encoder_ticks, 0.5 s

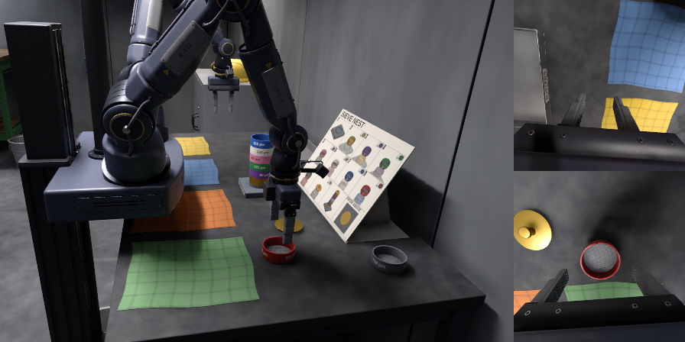R joints 6 37 -12 116 -29 25 10, 392 -287 84, 0 1 -100, 1 -100 -1, 101. L joints 24 11 -3 115 -23 48 -101, 346 381 212, 0 -1 -100, -100 -1 0, 44. Torso joints 572. Base. Camera 133 -1077 552, 22 90 -37, 97 -22 5
2115,2466,1908,3372,1721,2331,2161,101,2317,2171,2019,3357,1783,2590,901,44,572,0,0,2048

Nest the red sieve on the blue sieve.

2124,2518,1892,3363,1710,2280,2168,101,2317,2171,2019,3357,1782,2590,901,44,572,0,0,2048
